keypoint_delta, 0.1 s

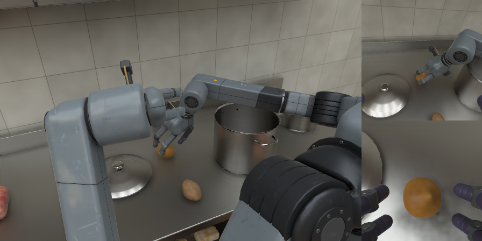R -64 625 903, -37 89 27, 65 4 76, 82, tips 22 -50 176, 22 50 176, -22 50 176, -22 -50 176. L -95 301 580, -4 43 90, 99 -12 10, 151, tips 22 88 176, 22 -88 176, -22 -88 176, -22 88 176. Camera 699, -1 50 86, 100 2 0

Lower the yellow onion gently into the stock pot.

R494525505506501506494500493t500505500i500495500m500495500r500505500 L500500500
